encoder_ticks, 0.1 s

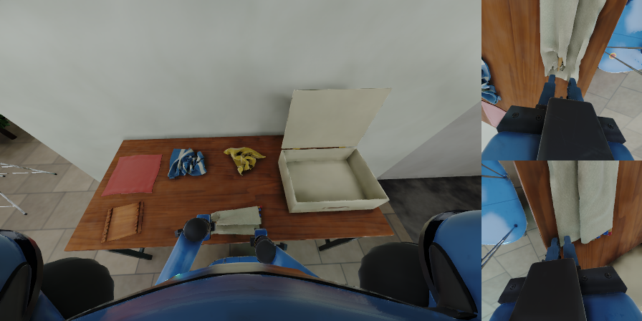R joints -51 -32 118 -21 -71 -35, 275 -95 18, 43 0 -90, 90 0 43, 12. L joints -26 -28 131 -7 -86 -65, 310 138 88, 31 0 -95, -95 0 -31, 26. Torso joints 740. Base. Camera 104 -3 858, 60 -3 -80, -4 -100 0
1470,1688,3392,1810,1243,1649,12,1758,1726,3537,1963,1065,1309,26,740,0,0,2048

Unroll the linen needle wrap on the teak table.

1460,1681,3415,1825,1215,1647,15,1758,1726,3537,1963,1065,1309,26,740,0,0,2048
